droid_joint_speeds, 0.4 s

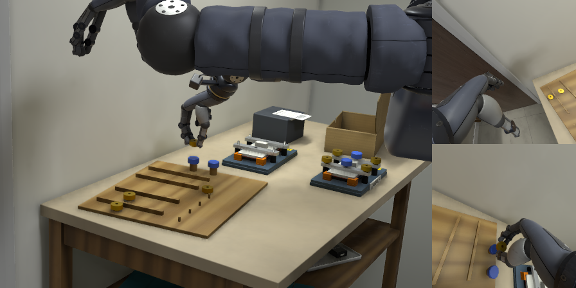R joints 41 57 -50 88 33 -64 60, 597 -424 86, 0 -1 -100, 88 -47 0, 18, tips 15 29 124, 24 62 125, 6 62 125, -10 43 56, -22 42 51. L joints 86 13 -67 86 49 -97 62, 611 -3 357, 0 0 -100, -100 0 0, 96, tips 15 12 123, 21 -106 124, 4 -106 125, -13 -107 122, -28 -104 102. Torso joints 751. Base. Camera 72 1142 578, 28 -92 -29, -95 -30 6

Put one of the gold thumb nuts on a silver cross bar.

[-0.26, 0.54, 0.07, -0.16, 0.72, 0.76, -0.84, 0.97, 0.000, 0.000, 0.000, 0.000, 0.000, 0.000, 0.000, 0.000, 0.000, 0.000, 0.000, 0.000, 0.000, 0.000, 0.000, 0.00, 0.00, 0.00, 0.00, 0.00, 0.00, 0.00, 0.00, 0.000, 0.000, 0.000, 0.000, 0.000, 0.000, 0.000, 0.000, 0.000, 0.000, 0.000, 0.000, 0.000, 0.000, 0.000, 0.000, 0.000, 0.000, 0.000]
